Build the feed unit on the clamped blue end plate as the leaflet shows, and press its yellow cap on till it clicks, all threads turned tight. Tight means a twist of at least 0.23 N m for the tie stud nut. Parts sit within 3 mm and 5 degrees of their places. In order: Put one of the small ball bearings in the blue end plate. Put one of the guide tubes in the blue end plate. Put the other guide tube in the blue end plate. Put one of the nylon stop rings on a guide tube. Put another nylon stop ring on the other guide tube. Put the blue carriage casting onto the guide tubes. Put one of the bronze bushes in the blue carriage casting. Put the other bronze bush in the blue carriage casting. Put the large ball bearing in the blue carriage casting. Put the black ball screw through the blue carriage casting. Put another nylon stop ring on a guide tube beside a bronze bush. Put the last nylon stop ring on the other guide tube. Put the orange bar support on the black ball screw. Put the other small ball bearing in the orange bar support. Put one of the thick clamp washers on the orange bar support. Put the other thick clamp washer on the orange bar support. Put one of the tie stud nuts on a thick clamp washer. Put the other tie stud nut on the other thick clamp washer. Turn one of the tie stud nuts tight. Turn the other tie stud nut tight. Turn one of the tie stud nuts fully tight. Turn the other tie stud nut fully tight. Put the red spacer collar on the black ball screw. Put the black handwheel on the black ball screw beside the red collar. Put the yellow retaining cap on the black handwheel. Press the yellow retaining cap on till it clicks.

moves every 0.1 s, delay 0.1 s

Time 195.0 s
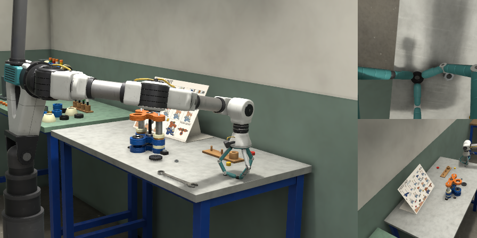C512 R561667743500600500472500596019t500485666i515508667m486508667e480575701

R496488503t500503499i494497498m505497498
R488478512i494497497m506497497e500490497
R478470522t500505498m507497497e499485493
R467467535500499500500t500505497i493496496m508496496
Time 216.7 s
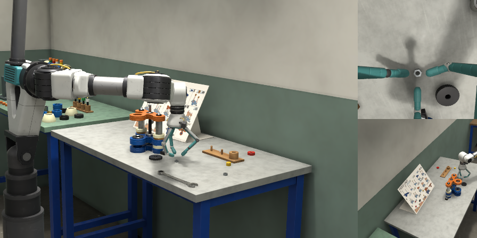C512 R501660796500600500402500518037t500475667i522513667m478513667e481570708

R499505500500490500500t500504499i495497498m505497498
R499512500500487500500t500501500i498499500m501499500
R499517501500487500500t500502499i497498499m503498499
R499517500t500509496i490494496m510494496
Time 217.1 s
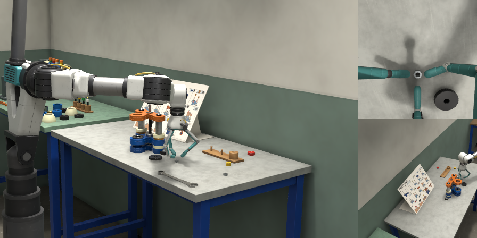C512 R501663796500600500400500508032t500477666i519511666m481511666e481571708

R499514500t500501500i498499500m502499500
Rt500507498i492495497m508495497
R498503500t500496503i506503503m495503503
Ri505503503
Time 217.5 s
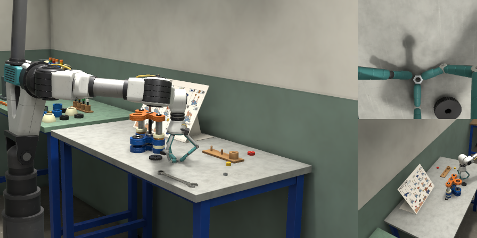C512 R501667796500600500400500502020t500482665i514508665m486508665e481573709

Rt500495503
Rt500497502
Rt500497502
Rt500504501i495497500m504497500
Rt500509501i491495500m509495500
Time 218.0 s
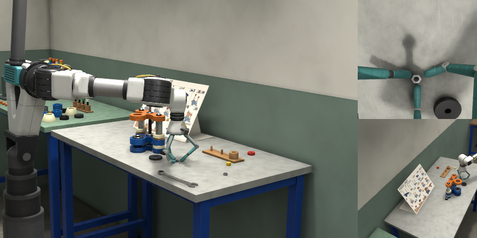C512 R501668796500600500400500502028t500480667i518510667m482510667e481573709

Rt500502499i497498498m503499499
Rt500504498i495497497m505497498
hold
Ri496498499
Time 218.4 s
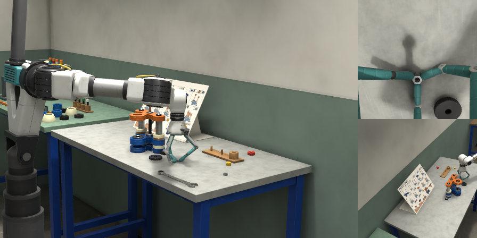C512 R501668796500600500400500502014t500486665i512507666m488507666e481573709

R498497500
R498494501
R498484503
R497471506
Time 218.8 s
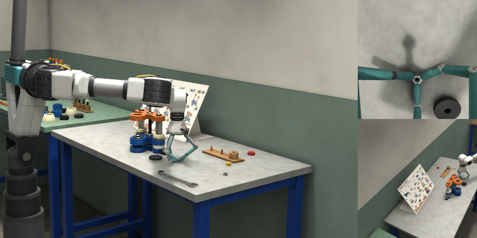C512 R501667796500600500400500502014t500487666i511506666m488507666e481573709

R494457511500501500500e501481504
R490444517500503500500e502476510
R486437522500504500500e502473516
R484433526500505500500e501471518
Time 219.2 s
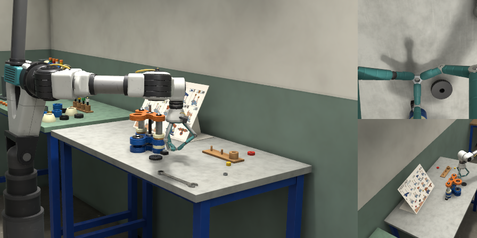C512 R499653800500600500400500504014t500487666i511506666m488507666e482568710

R483433529500505500500
R482435531499505500500
R479440536499506500500
R476447543499507500500
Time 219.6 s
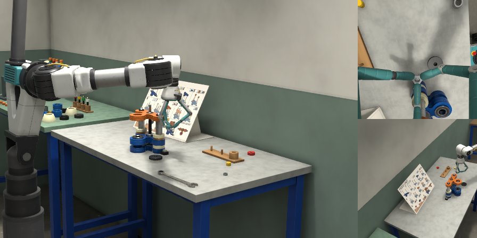C512 R495634808500600500400500509014t500487666i511506666m488507666e482558717

R473459549500508500500e497479545
R471473552500508500500e495482550
R473488547500508500500
R479499536500506500500
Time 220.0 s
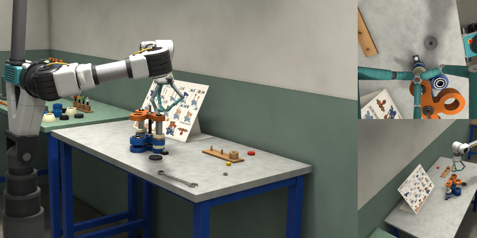C512 R485619826500600500402500519014t500487666i511506666m488507666e481550732

R486505522501504500500
R494504511
hold
hold
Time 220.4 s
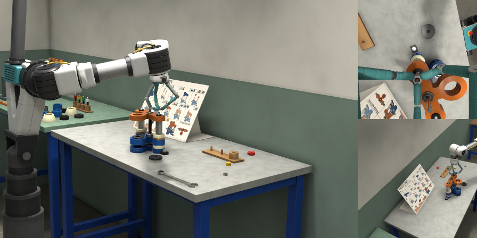C512 R481620834500600500403500523014t500487666i511506666m488507666e480550741

hold
R498503499
R497506499
R497509499
R498508500i497498499m504499499
